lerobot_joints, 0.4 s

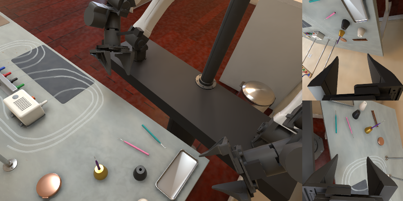R joints -6 -45 152 45 58 95, 254 -194 182, 45 48 -75, 89 -17 42, 75. L joints -3 -33 143 25 57 2, 316 222 192, 63 -51 -59, 32 86 -40, 75. Camera 555 208 655, -48 -40 -78, -70 71 8
{"right_j1.pos": -6.4, "right_j2.pos": -44.6, "right_j3.pos": 151.8, "right_j4.pos": 45.0, "right_j5.pos": 58.2, "right_j6.pos": 95.1, "right_grip.pos": 100, "left_j1.pos": -3.5, "left_j2.pos": -32.8, "left_j3.pos": 142.6, "left_j4.pos": 25.0, "left_j5.pos": 57.0, "left_j6.pos": 1.5, "left_grip.pos": 100}

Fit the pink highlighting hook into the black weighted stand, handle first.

{"right_j1.pos": -2.1, "right_j2.pos": -42.5, "right_j3.pos": 152.0, "right_j4.pos": 41.2, "right_j5.pos": 60.5, "right_j6.pos": 98.6, "right_grip.pos": 79, "left_j1.pos": -3.5, "left_j2.pos": -32.8, "left_j3.pos": 142.6, "left_j4.pos": 25.0, "left_j5.pos": 57.0, "left_j6.pos": 1.5, "left_grip.pos": 100}
